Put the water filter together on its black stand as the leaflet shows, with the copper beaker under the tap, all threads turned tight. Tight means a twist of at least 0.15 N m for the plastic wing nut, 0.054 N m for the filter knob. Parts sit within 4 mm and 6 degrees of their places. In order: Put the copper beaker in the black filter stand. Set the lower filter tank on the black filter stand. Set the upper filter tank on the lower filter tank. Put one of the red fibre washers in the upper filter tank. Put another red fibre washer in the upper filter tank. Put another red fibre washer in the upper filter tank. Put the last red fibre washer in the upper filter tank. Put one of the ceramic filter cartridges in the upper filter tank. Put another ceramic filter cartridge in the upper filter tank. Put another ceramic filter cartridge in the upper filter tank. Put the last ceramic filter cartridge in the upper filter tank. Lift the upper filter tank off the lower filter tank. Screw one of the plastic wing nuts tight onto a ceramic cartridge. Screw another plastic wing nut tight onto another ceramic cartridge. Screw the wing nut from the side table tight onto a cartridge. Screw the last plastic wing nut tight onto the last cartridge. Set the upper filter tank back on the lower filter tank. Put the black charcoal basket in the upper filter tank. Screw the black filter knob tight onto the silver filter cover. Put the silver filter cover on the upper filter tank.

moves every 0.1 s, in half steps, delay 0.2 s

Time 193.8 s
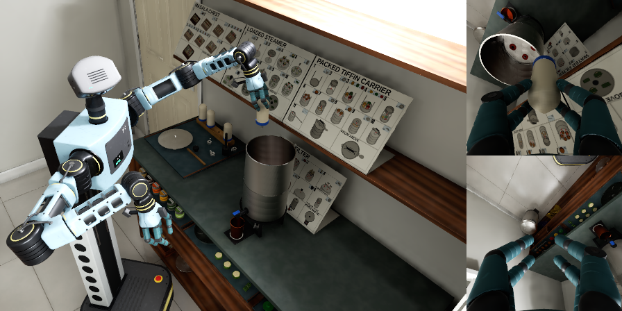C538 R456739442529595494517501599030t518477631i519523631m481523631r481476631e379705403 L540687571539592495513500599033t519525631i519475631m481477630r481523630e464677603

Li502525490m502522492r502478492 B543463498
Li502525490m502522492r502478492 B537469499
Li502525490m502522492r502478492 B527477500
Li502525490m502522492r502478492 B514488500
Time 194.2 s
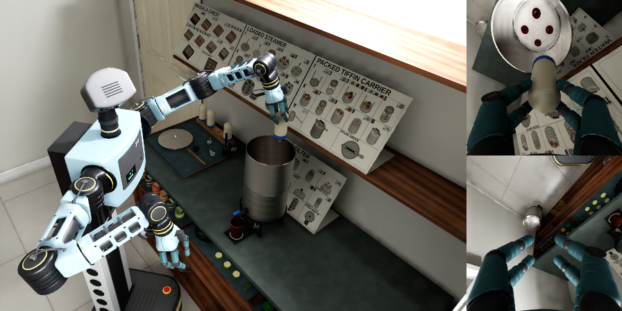C538 R473741421528596495518500598030t518477631i519523631m481523631r481476631e393705385 L558688548538592495514499599033t519525631i519475631m481477630r481523630e479677585

Li502525490m502522492r502478492
Li502525490m502522492r502478492
Li502525490m502522492r502478492
Li502525490m502522492r502478492
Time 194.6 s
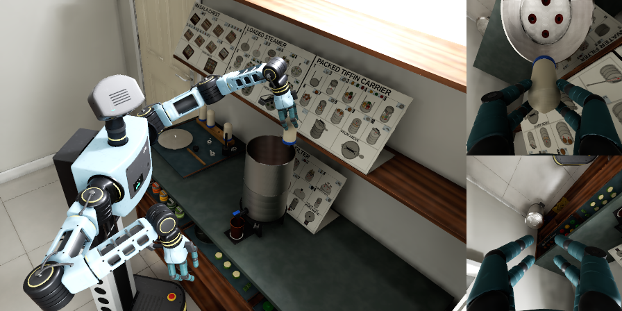C538 R478740413529596495518500598030t518477631i519523631m481523631r481476631e398705377 L563688541539592495514499599033t519525631i519475631m481477630r481523630e485677579

Li502526490m502522492r502478492
Li502526490m502522492r502478492
Li502526490m502521492r502478492
Li502526490m502521492r502478492
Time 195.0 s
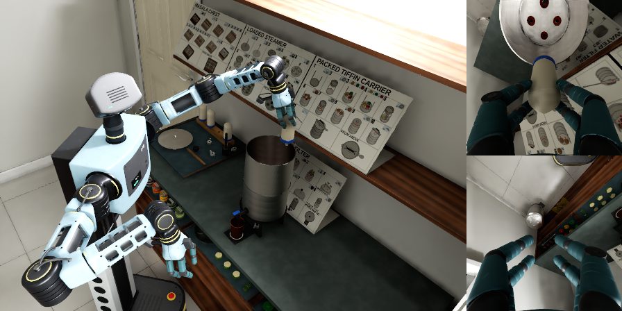C538 R478740415529596495518500598030t518477631i519523631m481523631r481476631e399705378 L562688542539592495514500599033t519525631i519475631m481477630r481523630e485677578

Li502526490m502521492r502478492
Li502526490m502522492r502478492
Li502526490m502521492r502478492
Li502526490m502521492r502478492
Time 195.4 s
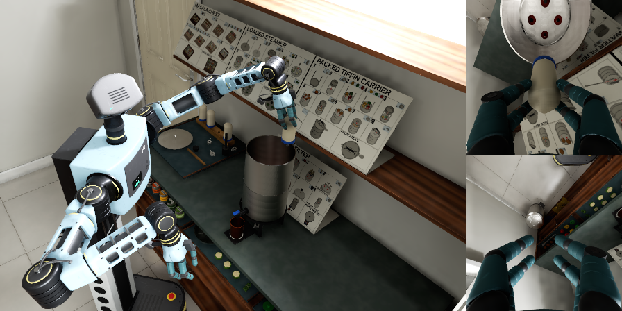C538 R478740414529596495518500598030t518477631i519523631m481523631r481476631e398705378 L562688542539592495514500599033t519525631i519475631m481477630r481523630e485677578

L498500500i502526490m502521492r502478492
L494506502i502526490m503521492r503478492
L492518504i502526490m503521492r503479492
L494542506i503526490m503521492r503479492
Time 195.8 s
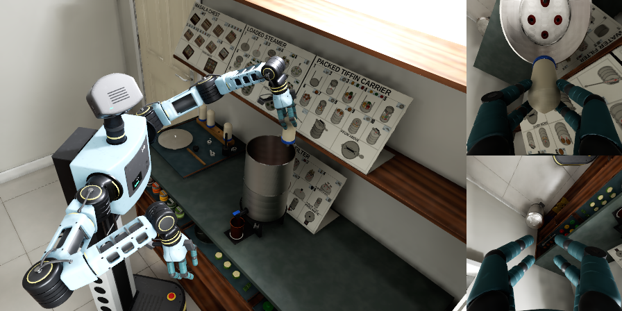C538 R478740414529596495518500598030t518477631i519523631m481523631r481476631e399705378 L563688542539592495514500599033t519525631i519475631m481477630r481523630e485677578

L496566506i503526490m503521493r503479492
L496590504i503526490m503521493r503478492
L496602504t499484495i503526490m503521493r503478492
L496604502i503526490m503521492r503479492
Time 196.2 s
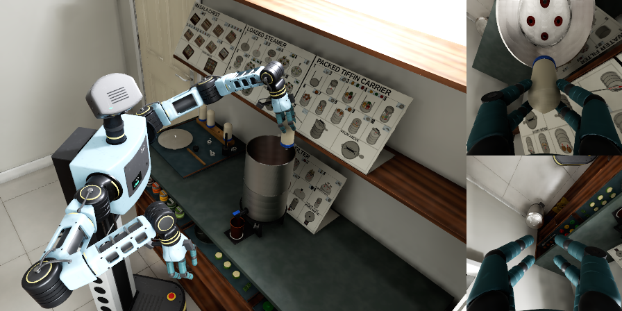C538 R478740414529596495518500598030t518477631i519523631m481523631r481476631e399705378 L562694542539592495514499599033t519525631i519475631m481477630r481523630e485681582

L496594502i503526490m503522492r503479492
L496570502i503526489m503522492r503479492
L494546502i503526489m503521492r503479492
Li503526489m503521492r503479492
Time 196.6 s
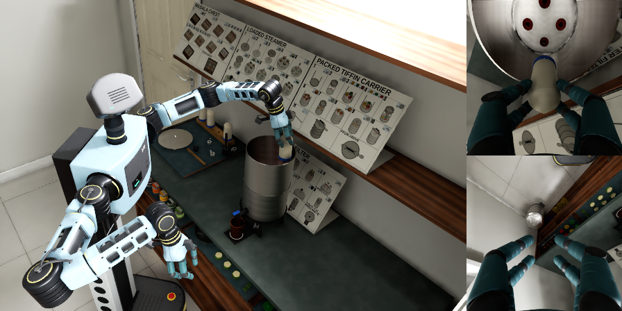C538 R478740414529596495518500598030t518477631i519523631m481523631r481476631e399705378 L562711542539592495514499599033t519525631i519475631m481477630r481523630e485690590

L496508502i503526489m503521492r503479492
Li503526489m503521492r503479492
Li503526490m503521493r503479492
Li503526490m503521493r503479492
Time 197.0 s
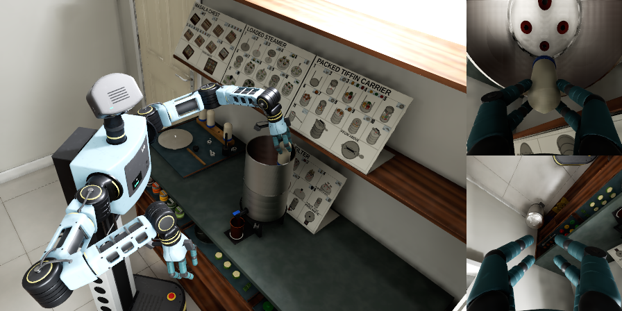C538 R478740414529596495518500598030t518477631i519523631m481523631r481476631e399705378 L562718542539592495514499599033t519525631i519475631m481477630r481523630e485692592

Li503526490m503521493r503479492
L496506502i503526489m503521492r503479492
L496522502500500502500i503526489m503521492r503479492
L496544502500500504500i503526489m503521492r503479492
L494566502502500506500i503526490m503521493r503479493
L494574502502500506500i503526490m503521493r503479493
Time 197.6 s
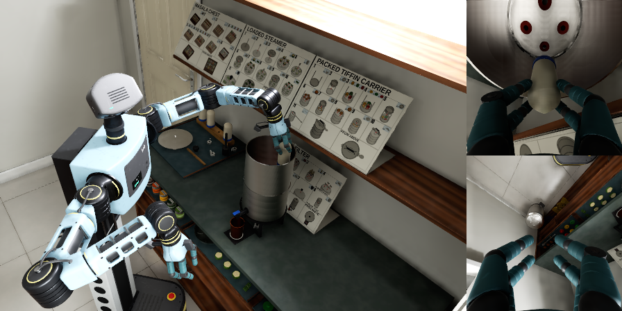C538 R478740414529596495518500598030t518477631i519523631m481523631r481476631e399705378 L562719542538592495514500599033t519525631i519475631m481477630r481523630e485693592

L494568502i503526490m503521493r503479492
L496552502i503526490m503521493r503478492
L496536502i503526490m503521493r503478492
L496520502i503526490m503521493r503478492
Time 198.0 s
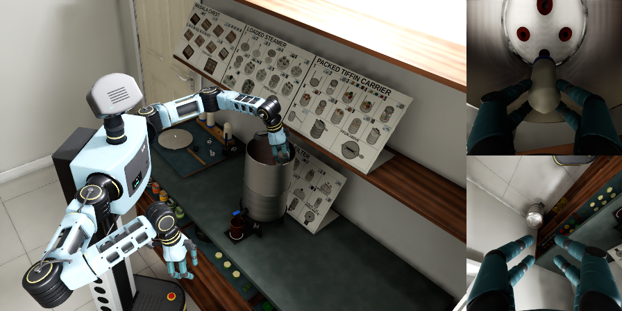C538 R478740414529596495518500598030t518477631i519523631m481523631r481476631e399705378 L562731543535593496514499599033t519525631i519475631m481477630r481523631e486697593

Li503526490m503521493r503478492
Li503526490m503521493r503478492
Li503526490m503521493r503478492
Li503526490m503521493r503478492
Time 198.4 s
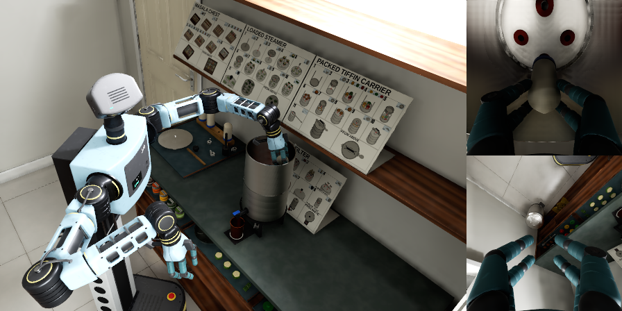C538 R478740414529596495518500598030t518477631i519523631m481523631r481476631e399705378 L562736543535593496514499599033t519525631i519475631m481477630r481523631e485700594

Li503526490m503521493r503478492
Li503526490m503521493r503478492
L496500502i503526490m503521493r503478492
L496504502i503526490m503521493r503479492
L496510502i503526490m503521493r503479492
L498512502i503526490m503521493r503478492
L498512502i503526490m503521493r503478492
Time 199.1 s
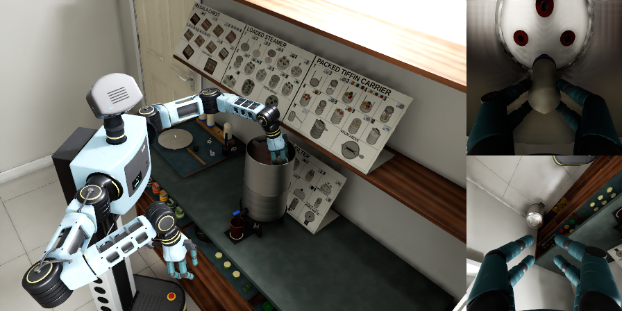C538 R478740414529596495518500598030t518477631i519523631m481523631r481476631e399705378 L562736543535593496514499599033t519525631i519475631m481477630r481523631e485700594

L498512502i503526490m503521493r503478492
L496512502i503526490m503521493r503479492
L496512502i503526490m503521493r503479492
L496512502i503526490m503521493r503478492
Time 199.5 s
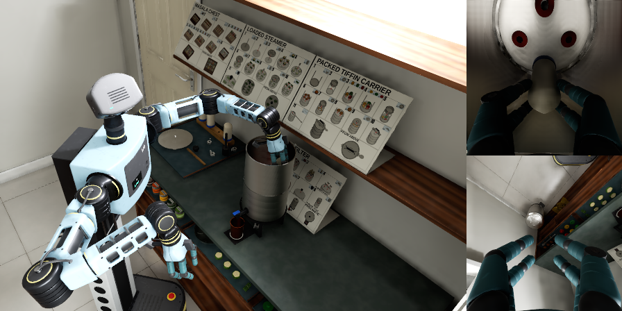C538 R478740414529596495518500598030t518477631i519523631m481523631r481476631e399705378 L562739543535593496514499599033t519525631i519475631m481477630r481523631e485701595

L498512502i503526490m503521493r503478492
L498512502i503526490m503521493r503479492
L498512500i503526490m503521493r503479492
L496512500i503526490m503521493r503479492
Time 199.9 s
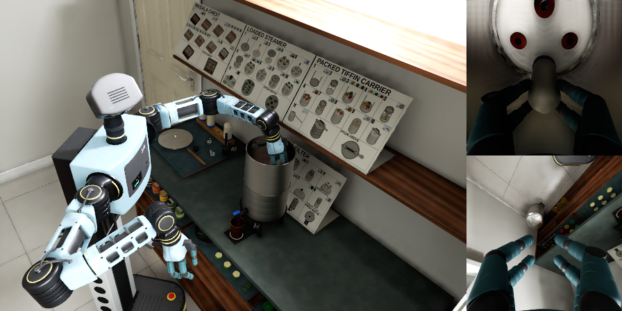C538 R478740414529596495518500598030t518477631i519523631m481523631r481476631e399705378 L562741543535593496514499599033t519525631i519475631m481477630r481523631e485702595

L496512500i503526490m503521493r503478492
L496510502i503526490m503521493r503478492
L498498502i503526490m503521493r503479492
Li503526490m503521493r503479492
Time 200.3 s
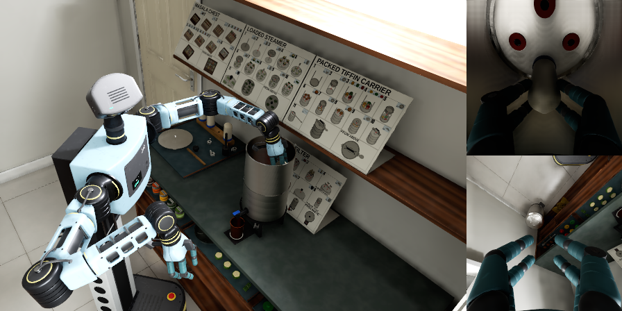C538 R478740414529596495518500598030t518477631i519523631m481523631r481476631e399705378 L562743543536593496514499599033t519525631i519475631m481477630r481523631e485703595

Li503526490m503521493r503479492
L498498502i503526489m503521492r503479492
Li503526489m503521492r503479492
Li503526490m503521493r503479492
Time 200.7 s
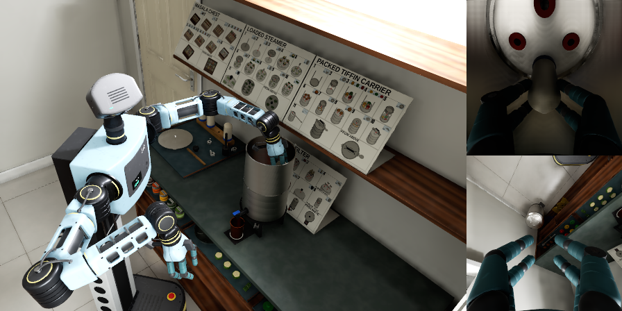C538 R478740414529596495518500598030t518477631i519523631m481523631r481476631e399705378 L562743543535594496514499599033t519525631i519475631m481477630r481523631e485703595

Lt499490497i502516495m502513496r502487496
Lt500498500i500503500m500502500r500498500
Lt500502500i500498500m500498500r500502500
Lt500504500i500496500m500496500r500504500
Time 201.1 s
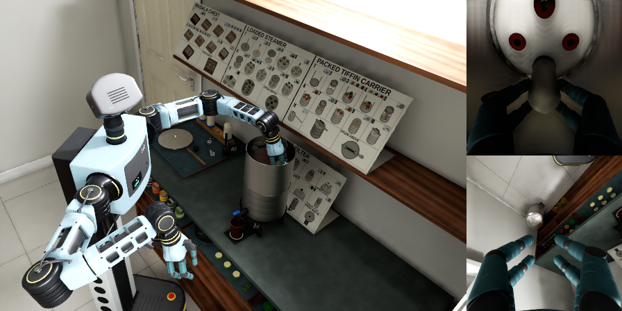C538 R478740414529596495518500598030t518477631i519523631m481523631r481476631e399705378 L562743543535593496514499599034t518525631i519475631m481477630r481523631e485703595

hold
hold
hold
hold
hold
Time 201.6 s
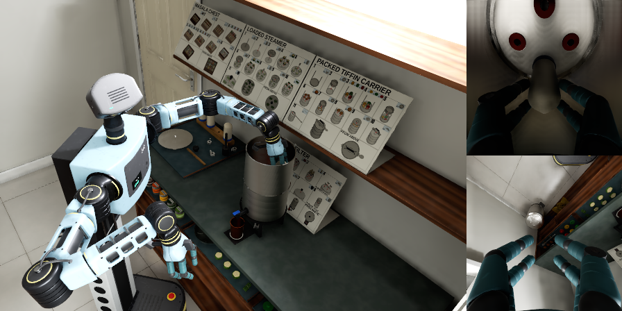C538 R478740414529596495518500598030t518477631i519523631m481523631r481476631e399705378 L562743543535593496514499599042t519529631i519471631m481473631r481527631e485703595

hold
Rt500502501i500499501m500500501r500501501
Rt500515501i500497504m500497504r500504503
Rt500532500i500494507m500493507r500505507
Rt500547491i500490508m500489508r500508508
Rt500544486r500510505
Ri500493502m500493502r500509502
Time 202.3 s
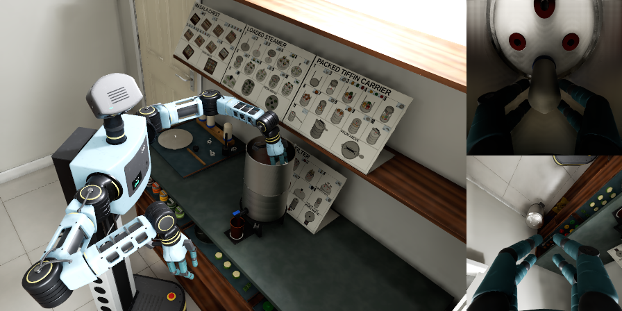C538 R478740414529596495518500598007t518497633i519521636m481520636r481479636e399705378 L562743543535593496514499599043t519529631i519470631m481472631r481528631e485703595

Ri500490500
Rt500514490i500488500m500497500r500502501
Rt500512491i500488500m500497500r500503500
Rt500511491i500488500m500498500r500502500 L498496502
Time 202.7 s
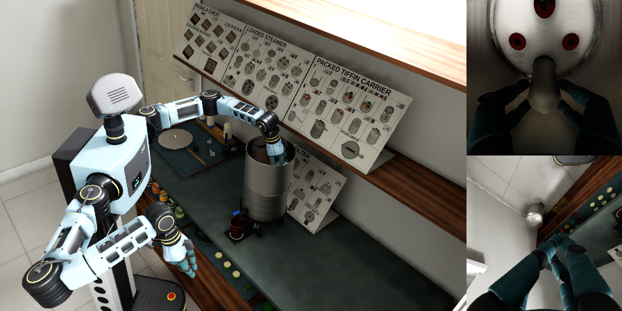C538 R478740414529596495518500598000t518519629i519530641m481513639r481488639e399705378 L562743543535593496514499599043t519529631i519470631m481472631r481528631e485703595

Rt500511490i500490500 L498490502
Rt500512489i500492500 L498476500
Rt500513488 L498458500m500498500r500502500
Rt500514487 L496436502
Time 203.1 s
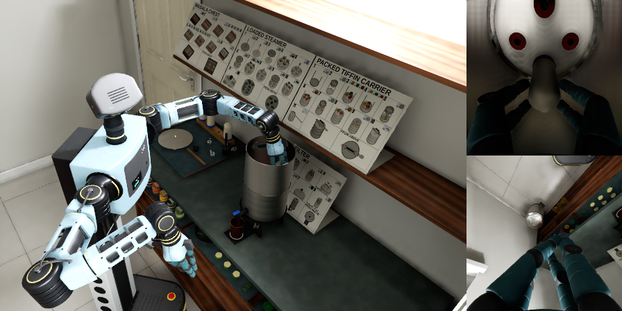C538 R478740414529596495518500598000t518518629i519530641m481510640r481490640e399705378 L562742543535593496514499599043t519529631i519470631m481472631r481527631e485702595

Rt500513488i500488500 L496410502t500501500r500502500
Ri500487499 L490392504
Ri500491500 L476384509
Rt500512489i500494500 L455394519
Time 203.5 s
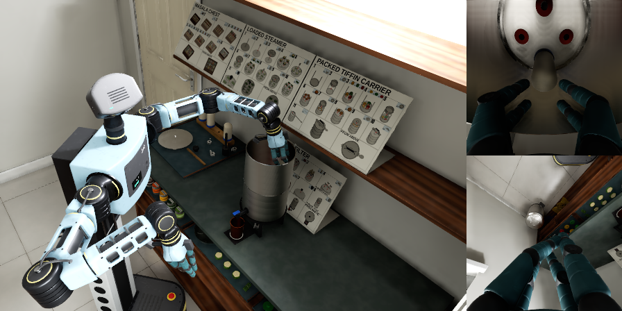C538 R478740414529596495518500598000t518518627i519530641m481510640r481490640e399705378 L562731543535593496514499599043t519530631i519470631m481471631r481529631e485699594

Ri500493500 L431414530500500502500
Ri500493500 L409434541500502502500
Rt500511491 L387450549500502504500
Rt500510491 L374458554500502504500
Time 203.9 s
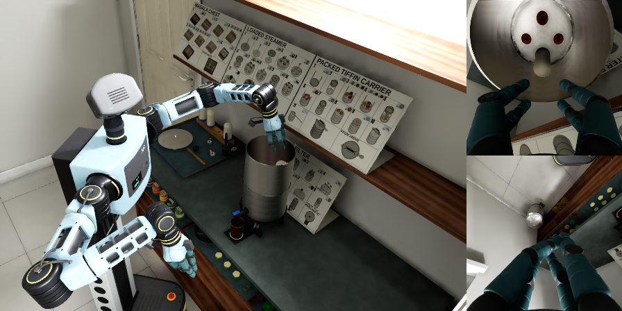C538 R478740414529596495518500598000t518519626i519531641m481510640r481490640e399705378 L554714546535593496514499599043t519530631i519470631m481471631r481529631e483693595

Ri500494500 L368464556502502506500
L372474554e436504568
Rt500509492 L385494549502502506500e436508562
Ri500495499 L401522541500502506500
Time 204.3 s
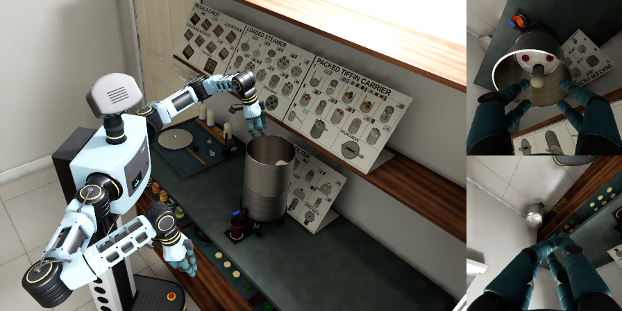C538 R478740415529596495518500598000t518519626i519531641m481510640r481490640e399705378 L534707554534594495515499599043t519530631i519470631m481471631r481529631e474692608

Ri500495499 L417560536500502506500
Rt500509493i500495499 L429594532500502506500
L437620528500502506500
Ri500494498 L443626524500502506500
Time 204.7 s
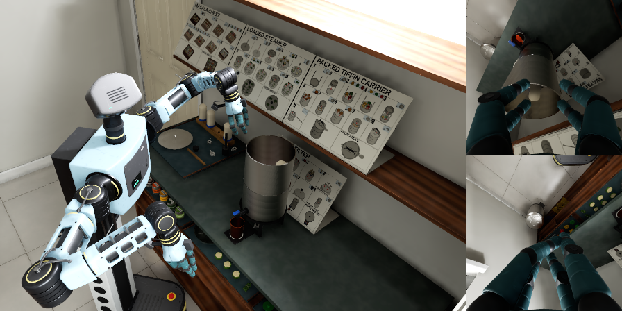C538 R478740414529596495518500598000t518519626i519532641m481510640r481490640e399705378 L517711561533594495517499599043t519530631i519470631m481471631r481529631e463695618

Ri500492498 L449616519500502506500
Ri500491498 L458594515
Ri500490499 L470570509500502504500
L480546507
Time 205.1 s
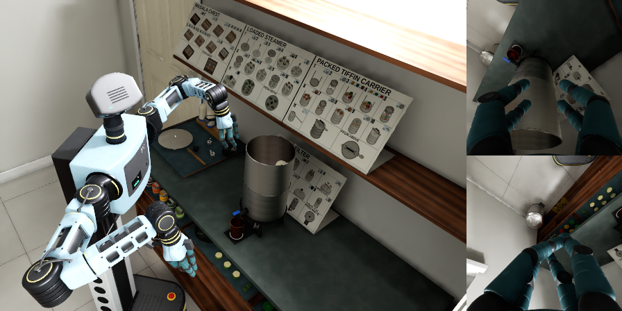C538 R478740415529596495518500598000t518521624i519532640m481510640r481490640e399705378 L509732565530595495517500598043t519530631i519470631m481471631r481529631e450703626

L488524504
L494510502
Rt500506494i500491500
hold
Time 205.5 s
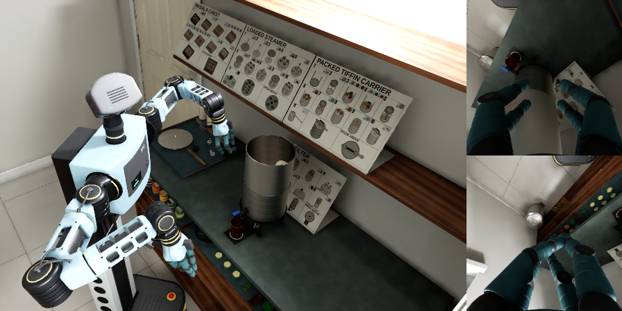C538 R478740414529596495518500598000t518522624i519531639m481510640r481490640e399705378 L505739566529596495518500598043t519530631i519470631m481471631r481529631e444705628

hold
hold
Rt500506495
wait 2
Ri500491499 B500499501
B501497506
L498498500 B503492514
B504486523
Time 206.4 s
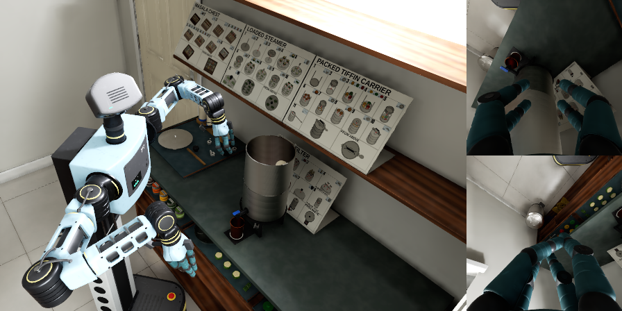C538 R478740414529596495518500598000t518521624i519531640m481510640r481490640e399705378 L505740566529596495518500598043t519530631i519470631m481471631r481529631e444705628

Ri500491499 B506481532
B507477540
B509473548
Ri500491500 B511468555
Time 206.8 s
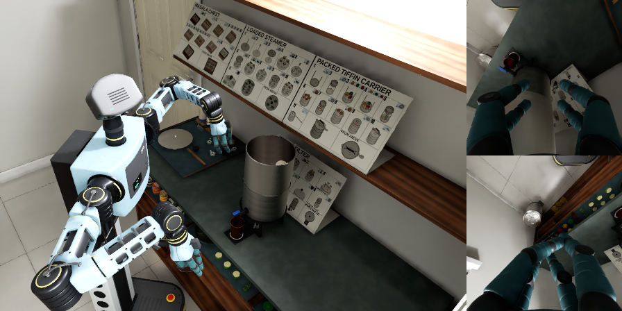C538 R484740415529596496512500599000t518521624i519530639m481510640r481490640e407705373 L502740568529596496512500599043t519530631i519470631m481471631r481529631e438705626

B513465562
B514461568
Ri500491500 B515459573
B516456578
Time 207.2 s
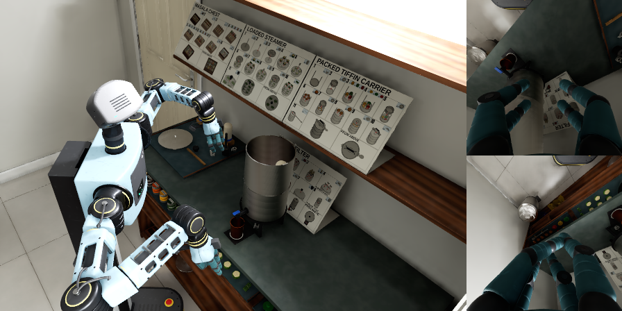C538 R499740416529596501497500600000t518521624i519531639m481510640r481490640e430705363 L494739570530596501497500600043t519530631i519470631m481471631r481529631e422705617

B517454581
B518452584
Ri500491499 B518451586
B519451587
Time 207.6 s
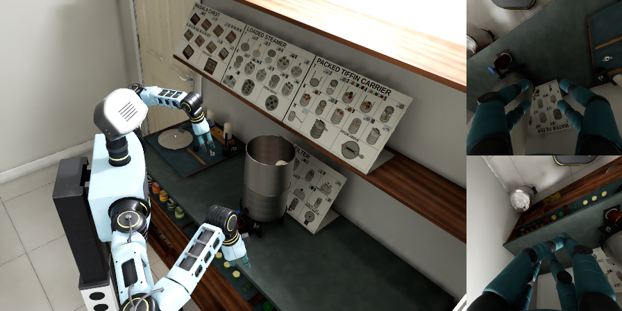C538 R521740422528596507475500597000t518521624i519531640m481510640r481490640e465705355 L482739571529596507475500597043t519530631i519470631m481471631r481529631e401705601

B519451587
B519451587
B518452585
Rt500506496i500491499 B517453582
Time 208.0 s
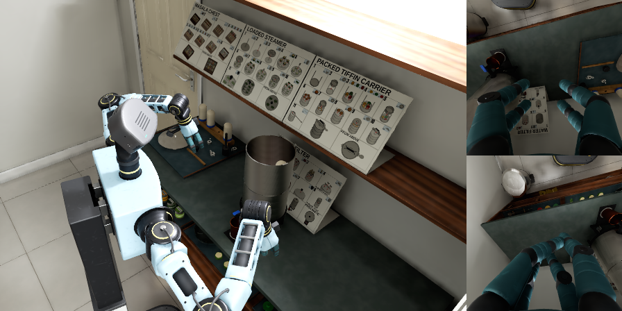C538 R543740433525596514452500588000t518521624i519531639m481510640r481490640e506705355 L469739568526596514452500588043t519530631i519470631m481471631r481529631e383705578

B516455579
B515458575
Rt500506495 B514461570
Ri500491500 B513464564
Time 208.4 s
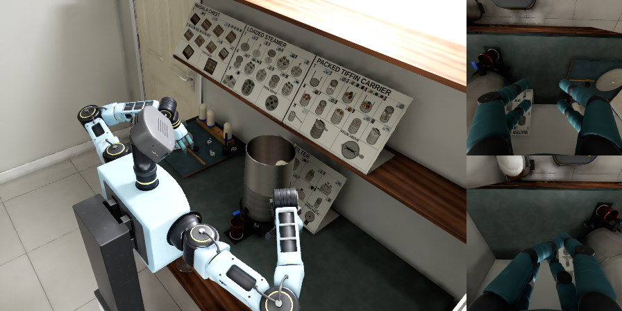C538 R561740450521596520432500574000t518521624i519531639m481510640r481490640e543705365 L457739564522596520432500574043t519530631i519470631m481471631r481529631e371705553

B512467557
Rt500506495 B510471550
B508476543
B506480535
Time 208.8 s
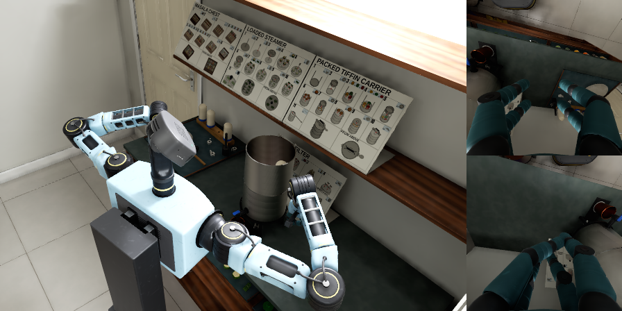C538 R572740466517596523420500560000t518522624i519532639m481510640r481490640e570705379 L449739558518596524420500560043t519530631i519470631m481471631r481529631e366705531

B505485526
B503490517
B502495509
Ri500490499
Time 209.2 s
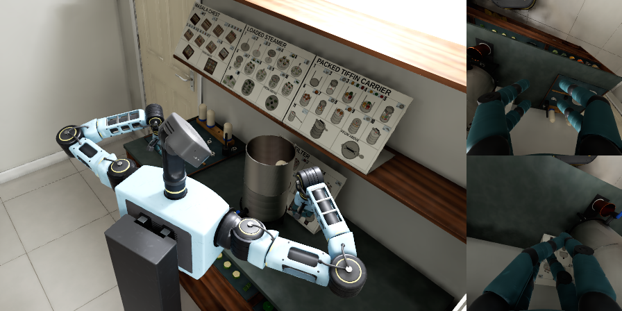C538 R577740475515596525414500551000t518522624i519532639m481510640r481490640e584705389 L445739554515596525414500551043t519530631i519470631m481471631r481529631e365705518

hold
hold
hold
Rt500506496
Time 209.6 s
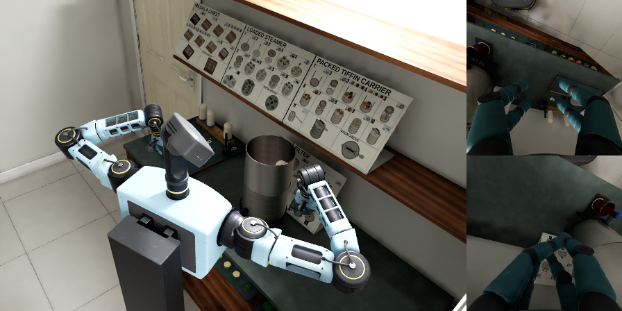C538 R578740477514596525413500549000t518522624i519531639m481510640r481490640e586705391 L444739554515596526413500550043t519530631i519470631m481471631r481529631e365705517

hold
hold
Rt500505495
hold
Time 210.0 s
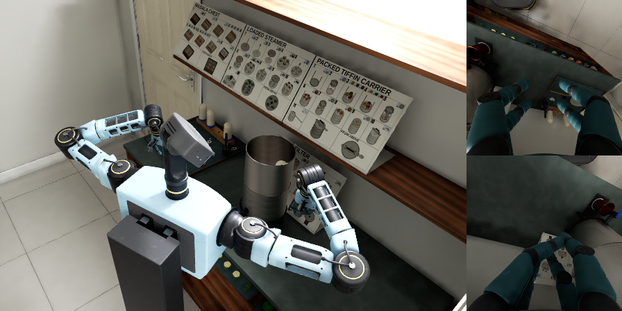C538 R578740477514596525413500549000t518522624i519531639m481510640r481490640e586705391 L444739554515596526413500550043t519530631i519470631m481471631r481529631e365705517

Ri500490500
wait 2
R498502498t500506495 L498502498
R498512498e500512502 L498512498e500512500
R498528498i500491499e500530500 L498528498e500528502
R498546498e500546500 L500546498e500546502
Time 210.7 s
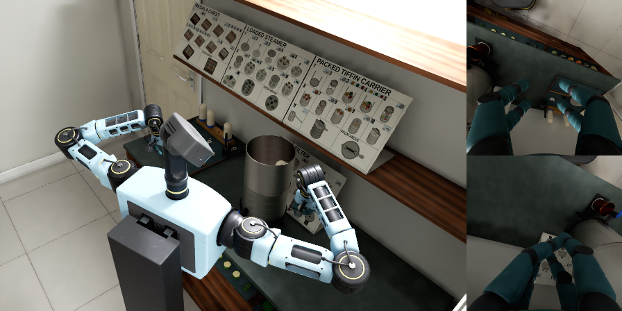C538 R578740477514596525413500549000t518522624i519531640m481510640r481490640e586705391 L444739554515596526413500550043t519530631i519470631m481471631r481529631e365705517

R500560498e500554498 L500560498e500554500
R500564498t500506496i500490499e500556498 L500564498e500556500
R500560498e500556498 L498560498e498556498
R498556498e500554500 L498556498e500554500
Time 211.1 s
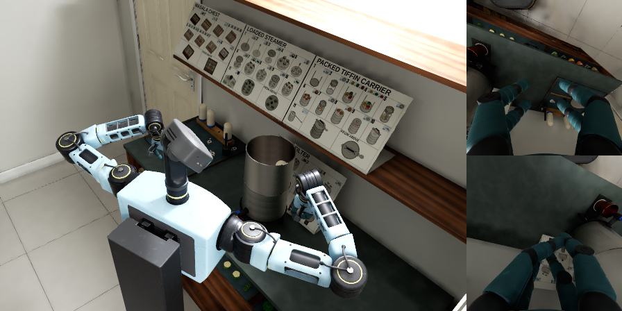C538 R577747477514596525413500549000t518522624i519531639m481510640r481490640e586711390 L444746554515596526413500550043t519530631i519470631m481471631r481529631e365711517

R498548498t500506495e500552502 L498548498e500552500
R498536498e502550504 L498538498e502550504
Ri500490500
Rt500505495
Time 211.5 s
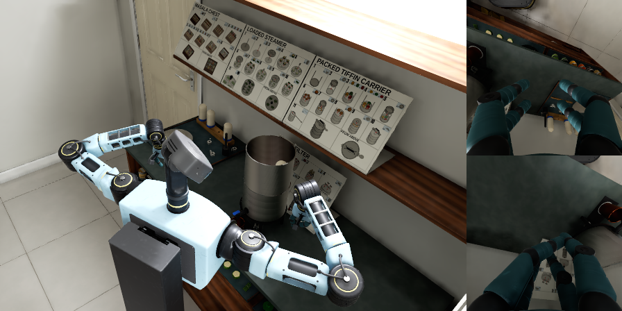C538 R578757477514596525413500549000t518522624i519531639m481510640r481490640e586720390 L444756554515596526413500550043t519530631i519470631m481471631r481529631e365720516

Ri500490500
hold
hold
hold
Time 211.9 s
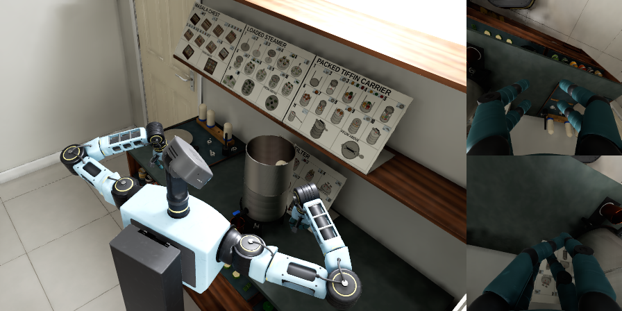C538 R577759477514596525413500549000t518522624i519532640m481510640r481490640e586724391 L444759554515596525413500550043t519530631i519470631m481471631r481529631e365724517

R498508504494506504500
R498516510488514510500
R497532522477528521500i500490499
R497546534467542531500
R497562546461554543500
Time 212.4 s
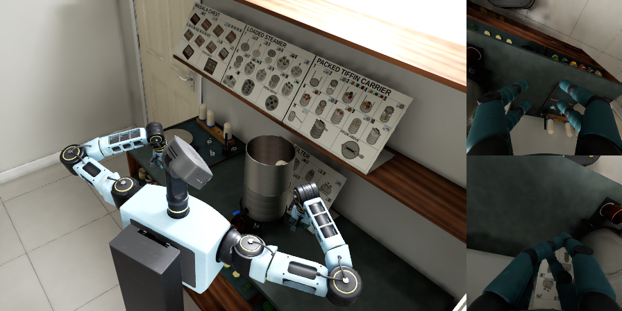C538 R577761478512597521415499553000t518522624i519531640m481510640r481490640e587725393 L444759554515596526413500550043t519530631i519470631m481471631r481529631e365724517

R497570552456562553500t500506496
R494576554460564559500
R495576552464566565500
R497578550472568567500
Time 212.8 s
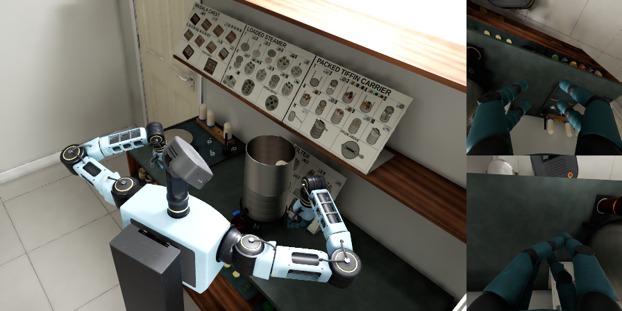C538 R577771486489599497437495577000t518522624i519531639m481510640r481490640e591728410 L444759554515596526413500550043t519530631i519470631m481471631r481529631e365724517

R499578550478568569500
R499578548486566570500t500505495
R497576546494564570500
R497578544502566570500i500490500
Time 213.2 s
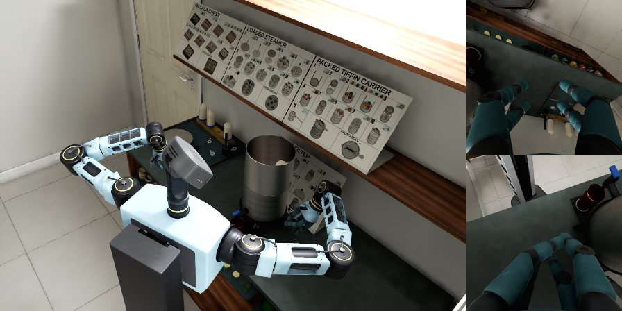C538 R575784495449585492474493596000t518522624i519531639m481510640r481490640e591735422 L444759554515596526413500550043t519530631i519470631m481471631r481529631e365724516

R495580544508568570500
R497582546516570570500t500506495
R495580546522568569500
R495576542528566565500
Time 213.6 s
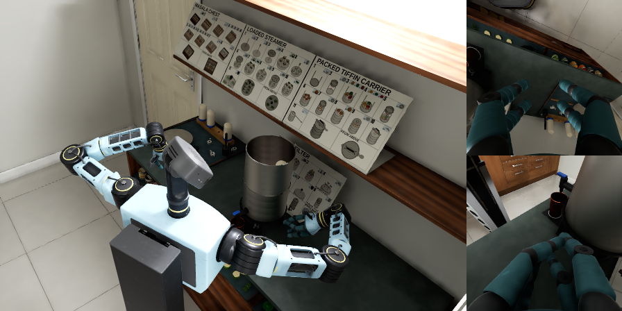C538 R573797503419557517515492599000t518522624i519531640m481510640r481490640e589745425 L444759554515596526413500550043t519530631i519470631m481471631r481529631e365724516

R495570536528560555500
R497554528525548541500i500490499
R497538520517534527500t500506496
R500520510512520514500
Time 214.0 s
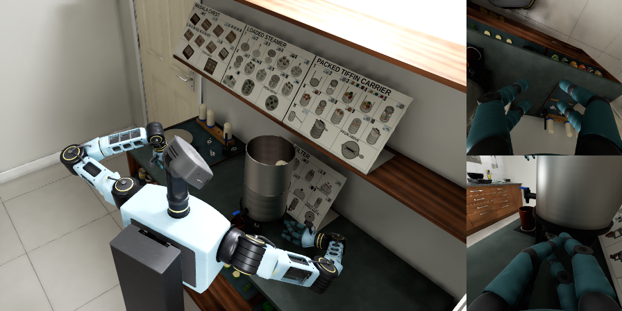C538 R572809511417521552552492585000t518522624i519532640m481510640r481490640e583759425 L444759554515596525413500550043t519530631i519470631m481471631r481529631e365724516

hold
hold
hold
Ri500490499
